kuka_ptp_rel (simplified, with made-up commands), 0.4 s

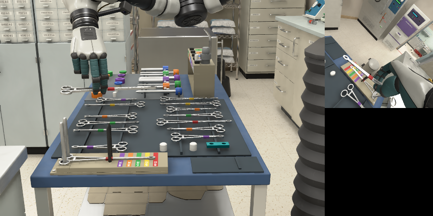R joints 21 65 77 91 -84 -54, 435 -541 183, 0 1 -100, 71 71 0, 8, tips 15 36 124, 24 59 125, 6 59 125, -10 43 56, -22 41 51. Torso joints 425. Base. Camera 1156 48 426, -82 -48 -31, -50 87 -1

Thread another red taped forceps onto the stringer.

PTP_REL {A1 -0.05, A2 -0.05, A3 0.28, A4 -0.10, A5 0.05, A6 0.24}
GRIP(0.0)
SET_base({forward 7.1, left 5.3, turn_left -4.09})
